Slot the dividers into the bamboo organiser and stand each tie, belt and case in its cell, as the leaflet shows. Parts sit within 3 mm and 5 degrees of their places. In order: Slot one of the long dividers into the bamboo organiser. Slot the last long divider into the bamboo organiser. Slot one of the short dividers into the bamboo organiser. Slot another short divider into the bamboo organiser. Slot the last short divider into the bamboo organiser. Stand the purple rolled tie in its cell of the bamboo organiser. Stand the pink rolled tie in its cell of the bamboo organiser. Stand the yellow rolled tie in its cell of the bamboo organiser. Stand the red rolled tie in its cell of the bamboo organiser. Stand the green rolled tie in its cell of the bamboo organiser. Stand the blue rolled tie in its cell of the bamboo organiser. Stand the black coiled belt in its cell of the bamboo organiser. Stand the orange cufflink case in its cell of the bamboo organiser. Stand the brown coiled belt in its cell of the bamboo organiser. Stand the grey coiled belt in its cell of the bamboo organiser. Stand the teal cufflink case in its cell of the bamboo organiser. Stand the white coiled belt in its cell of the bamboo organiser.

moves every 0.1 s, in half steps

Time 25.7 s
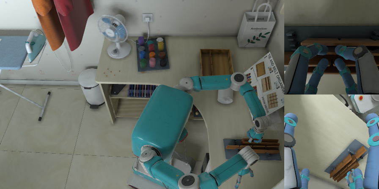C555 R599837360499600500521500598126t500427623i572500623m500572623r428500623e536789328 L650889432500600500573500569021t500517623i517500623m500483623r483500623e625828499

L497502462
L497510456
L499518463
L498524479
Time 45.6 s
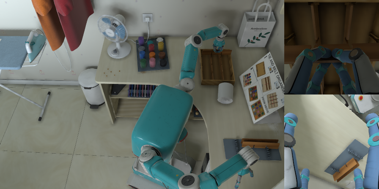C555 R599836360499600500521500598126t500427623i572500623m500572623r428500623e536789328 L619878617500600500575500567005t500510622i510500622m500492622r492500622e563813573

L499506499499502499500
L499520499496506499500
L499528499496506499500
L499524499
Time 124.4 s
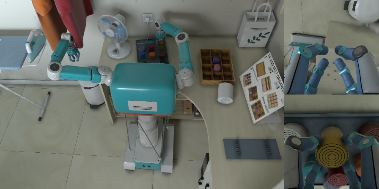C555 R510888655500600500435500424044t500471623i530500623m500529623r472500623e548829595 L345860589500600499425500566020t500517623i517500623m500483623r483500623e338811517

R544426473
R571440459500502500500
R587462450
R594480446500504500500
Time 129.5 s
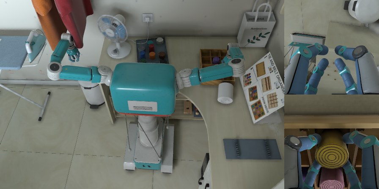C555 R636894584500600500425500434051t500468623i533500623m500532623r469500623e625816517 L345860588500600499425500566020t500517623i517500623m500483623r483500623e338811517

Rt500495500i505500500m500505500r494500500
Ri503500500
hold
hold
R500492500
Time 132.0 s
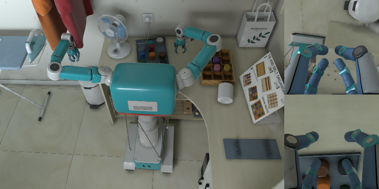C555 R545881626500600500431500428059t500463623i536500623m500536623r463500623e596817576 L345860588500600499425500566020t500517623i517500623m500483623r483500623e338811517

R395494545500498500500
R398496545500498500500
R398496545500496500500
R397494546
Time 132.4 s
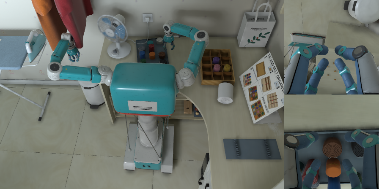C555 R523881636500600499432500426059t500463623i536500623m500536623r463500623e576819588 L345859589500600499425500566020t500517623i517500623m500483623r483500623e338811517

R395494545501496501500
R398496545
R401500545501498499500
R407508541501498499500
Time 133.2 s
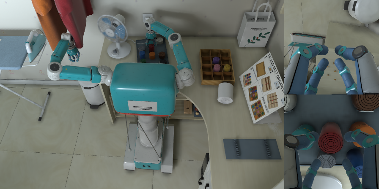C555 R490885650500600500435500424059t500463623i536500623m500536623r463500623e534828593 L345860589500600499425500566020t500517623i517500623m500483623r483500623e338811517

hold
hold
R500516500
R499536501
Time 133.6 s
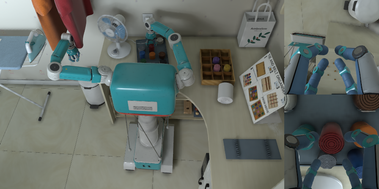C555 R490886650500600500435500424059t500463623i536500623m500536623r463500623e534829593 L345859588500600499425500566020t500517623i517500623m500483623r483500623e338811517

R497542500
R500532500
R501518499
hold
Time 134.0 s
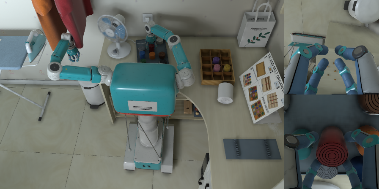C555 R490894650500600500435500424059t500463623i536500623m500536623r463500623e534833593 L345860589500600499425500566020t500517623i517500623m500483623r483500623e338811517

hold
R499496499
Rt500505500i496500500m500496500r504500500
Ri495500500m500495500r505500500
Rt500505500i495500500m500495500r505500500
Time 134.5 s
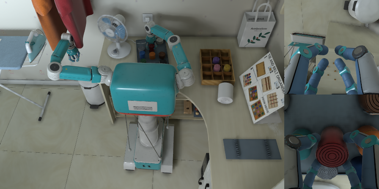C555 R490894650500600500435500424053t500467623i534500623m500534623r466500623e533833593 L345860589500600499425500566020t500517623i517500623m500483623r483500623e338811517

Rt500505500i495500500m500495500r505500500
Rt500505500i495500500m500495500r505500500
Rt500501500i499500500m500495500r505500500
Rt500502500i499500500m500499500r501500500
Rt500506498i492500498m500493498r506500498
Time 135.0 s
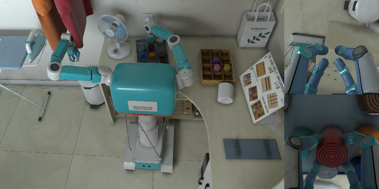C555 R490894650500600500435500424047t500470624i532500624m500530624r470500623e533833593 L345860589500600499425500566020t500517623i517500623m500483623r483500623e338811517

Rt500511496i485500495m500486495r512500496
Rt500514495i481500493m500481493r517500494
R501492499m500482493
R508470497
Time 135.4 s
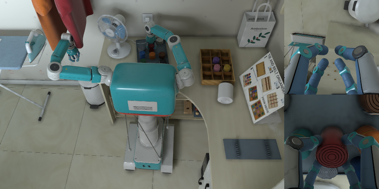C555 R490894650500600500435500424044t500471623i529500623m500529623r471500623e534833593 L345860589500600499425500566020t500517623i517500623m500483623r483500623e338811517

R520450496
R553450490
R587460483500502500500
R610474479500504500500
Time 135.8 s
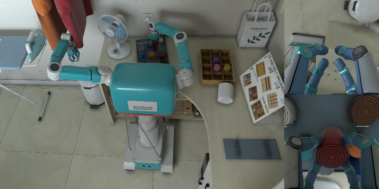C555 R501884649500600500434500425044t500471623i529500623m500529623r472500623e548826594 L345860589500600499425500566020t500517623i517500623m500483623r483500623e338811517

R612484479
R610488479500502500500
R610488479500502500500
R610488479500504500500
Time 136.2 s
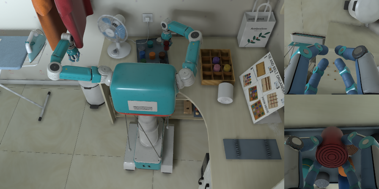C555 R524882644500600501433500426044t500471623i529500623m500529623r472500623e572822590 L345860589500600499425500566020t500517623i517500623m500483623r483500623e338811517

R610486479
R611488478499502499500
R611488478499502499500
R611488481500504500500
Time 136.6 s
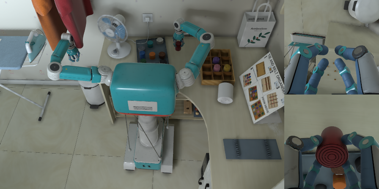C555 R548880640500600500431500427044t500471623i529500623m500529623r472500623e590820581 L345860589500600499425500566020t500517623i517500623m500483623r483500623e338811517

R611488481500504500500e562488451
R610488479
R610486479499502499500
R610488479499504499500
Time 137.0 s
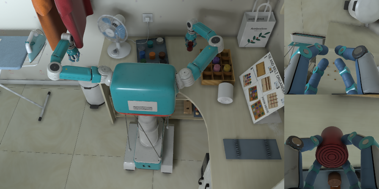C555 R572878636500600500430500429044t500471623i529500623m500529623r472500623e603819571 L345860588500600499425500566020t500517623i517500623m500483623r483500623e338811517

R610488479
R610488479500504500500
R612488479
R610488479501502499500
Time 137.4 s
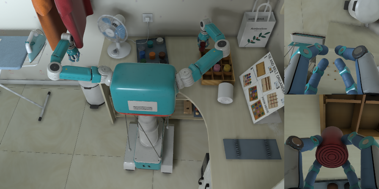C555 R596876632500600500428500431044t500471623i529500623m500529623r472500623e611819561 L345860588500600499425500566020t500517623i517500623m500483623r483500623e338811517

R610488479501502499500
R610488479500504500500
R611488478
R610488479499502499500
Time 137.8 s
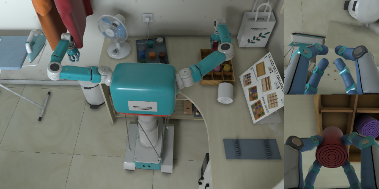C555 R619874628500600500426500432044t500471623i529500623m500529623r472500623e615819555 L345860589500600499425500566020t500517623i517500623m500483623r483500623e338811517

R603490481500502497500
R580490484501504499500
R555492488
R528494493
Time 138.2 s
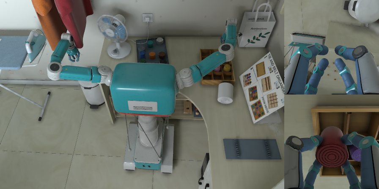C555 R637873624500600500425500434044t500471623i529500623m500529623r472500623e615821555 L345859588500600499425500566020t500517623i517500623m500483623r483500623e338811517

hold
hold
hold
R501520501
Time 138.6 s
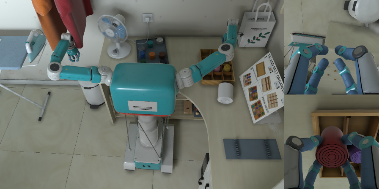C555 R638872624500600500425500434044t500471623i529500623m500529623r472500623e615821555 L345860588500600499425500566020t500517623i517500623m500483623r483500623e338811517

R501544501500500503500
R503558500e502518507
R501560499
R499556499
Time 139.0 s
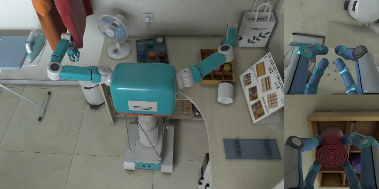C555 R639884625499600500425499434044t500471623i529500623m500529623r472500623e616825556 L345859589500600499425500566020t500517623i517500623m500483623r483500623e338811517

R500552497
R501538499
R500524500
hold
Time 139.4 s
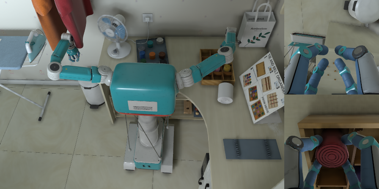C555 R639893624499600500425499434044t500471623i529500623m500529623r472500623e616829557 L345860588500600499425500566020t500517623i517500623m500483623r483500623e338811517

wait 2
Rt500509497i487500496m501487496r512500496
Rt500503499i496500499m500495499r504500499
Rt500499500i501500500m500501500r499500500
Rt500498500i502500500m500502500r498500500
Rt500497500i503500500m500503500r497500500
Rt500496500i504500500m500504500r496500500
Rt500494500i505500500m500505500r494500500
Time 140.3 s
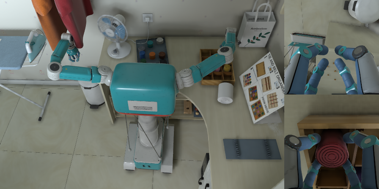C555 R639893625499600500425499434054t500467623i534500623m500534623r467500623e616829557 L345860588500600499425500566020t500517623i517500623m500483623r483500623e338811517

Rt500496500
R499498499i502500500
hold
R501494499
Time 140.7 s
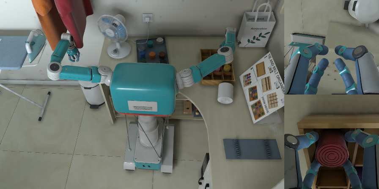C555 R638893624499600500425499434060t500464623i536500623m500537623r463500623e616829557 L345860588500600499425500566020t500517623i517500623m500483623r483500623e338811517

R501474499
R493452499
R459446494500498500500
R423456491
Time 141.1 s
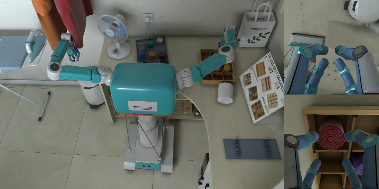C555 R633885624499600500426500433060t500463623i536500623m500537623r463500623e617825555 L345860589500600499425500566020t500517623i517500623m500483623r483500623e338811517

R401472489500498500500
R392486490500498500500
R391492488500496500500
R389494490
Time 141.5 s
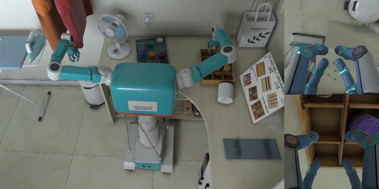C555 R613882622500600500427500432060t500463623i536500623m500537623r463500623e618820550 L345860588500600499425500566020t500517623i517500623m500483623r483500623e338811517

R391496488500498503500
R389496490500498503500e489486515
R389496490500496500500
R388494488
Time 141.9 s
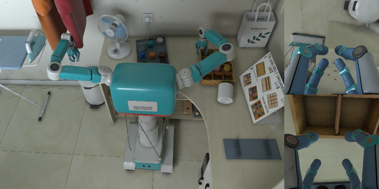C555 R586882619500600500428500430060t500463623i536500623m500537623r463500623e616818553 L345860588500600499425500566020t500517623i517500623m500483623r483500623e338811517

R391496488499498501500
R391496488499498501500
R389496490
R389494490500496500500
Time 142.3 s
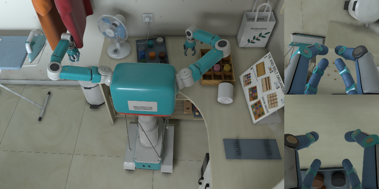C555 R563881617500600500429500429060t500463623i536500623m500537623r463500623e610818562 L345860588500600499425500566020t500517623i517500623m500483623r483500623e338811517

R391494488
R392494487e451494553
R389496487501498501500e447492551
R389496487500496500500e435492555
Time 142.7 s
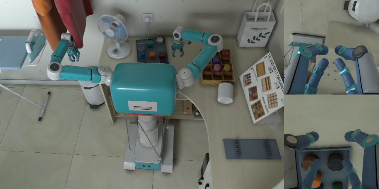C555 R539881615500600500431500428060t500463623i536500623m500537623r463500623e600817573 L345860588500600499425500566020t500517623i517500623m500483623r483500623e338811517

R391496488499496501500
R389494490
R391494488500498500500
R389496487
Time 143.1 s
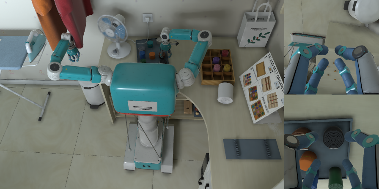C555 R516880613500600500432500427060t500463623i536500623m500537623r463500623e584816584 L345859588500600499425500566020t500517623i517500623m500483623r483500623e338811517

R391496488501498501500
R391494488501496501500
R391494488
R389496487500498500500
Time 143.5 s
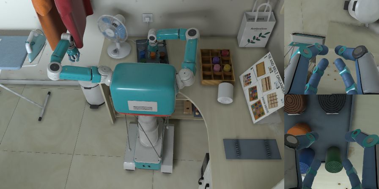C555 R492880610500600500434500425060t500463623i536500623m500537623r463500623e564816591 L345860588500600499425500566020t500517623i517500623m500483623r483500623e338811517

R392502487500498500500
R401510489
R428518493500498500500
R459522494
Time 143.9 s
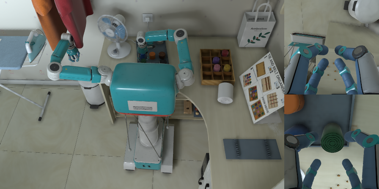C555 R474883608501600500435501424060t500463623i536500623m500537623r463500623e544819593 L345860588500600499425500566020t500517623i517500623m500483623r483500623e338811517

R483514498
R496504499
hold
hold
R504518498
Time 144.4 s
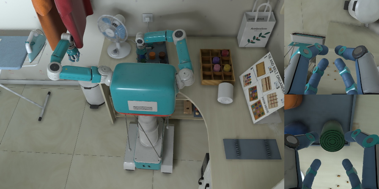C555 R472884608501600500435501424060t500463623i536500623m500537623r463500623e542820593 L345860588500600499425500566020t500517623i517500623m500483623r483500623e338811517

R507538496
R504544496
R501534499
R500518500
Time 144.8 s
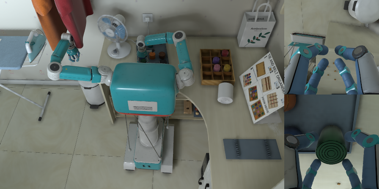C555 R473893608501600500435500424060t500463623i536500623m500537623r463500623e542824594 L345860589500600499425500566020t500517623i517500623m500483623r483500623e338811517

hold
R501498499
hold
Rt500505500i496500500m500495500r504500500
Ri495500500r505500500
